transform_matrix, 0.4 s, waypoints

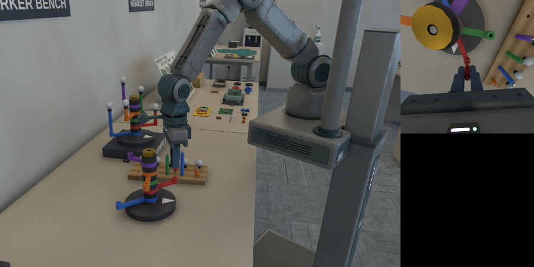R 229 520 123, 0 -1 -100, 84 -55 0, 11. Base. Camera -360 1142 563, 58 -72 -37, -77 -63 3
matrix: 0.546 0.838 -0.002 0.229 0.837 -0.546 -0.008 0.520 -0.007 0.003 -1.000 0.123; gripper: 0.011
base: 0.000 0.000 0.000

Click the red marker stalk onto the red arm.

matrix: 0.547 0.837 -0.002 0.230 0.837 -0.547 -0.007 0.522 -0.007 0.003 -1.000 0.113; gripper: 0.000
base: 0.000 0.000 0.001
